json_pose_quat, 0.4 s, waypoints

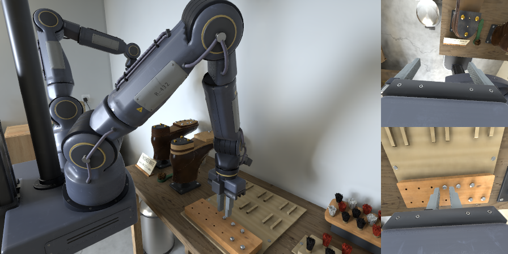R 375 -323 58, 0 1 -100, -1 -100 -1, 21. L 364 257 341, 0 0 -100, 0 -100 0, 110. Base. Camera -43 -671 473, 61 75 -27, 78 -63 0
{"right": {"position": [0.375, -0.323, 0.058], "rotation": [0.003, -1.000, 0.004, 0.002], "gripper": 0.021}, "left": {"position": [0.364, 0.257, 0.341], "rotation": [0.000, 1.000, 0.000, -0.001], "gripper": 0.110}, "base": [0.000, 0.000, 0.000]}

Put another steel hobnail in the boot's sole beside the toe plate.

{"right": {"position": [0.375, -0.323, 0.037], "rotation": [0.000, -1.000, 0.004, -0.002]}, "left": {"position": [0.363, 0.258, 0.340]}}
